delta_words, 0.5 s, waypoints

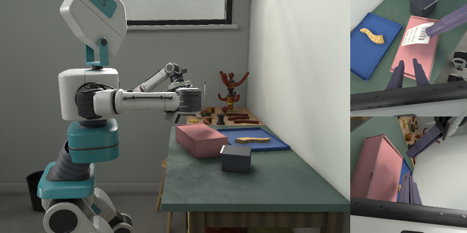R 83 303 1418, 57 35 74, 39 -91 13, 0. L 83 317 1534, 39 82 -42, -74 0 -68, 27. Base. Camera 1270, 0 22 98, 100 1 0

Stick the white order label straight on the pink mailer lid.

R left 6 down 31 near 1 tipnear 1 tipleft 1 close 1 L right 0 tipaway 0 open 1 B500500500
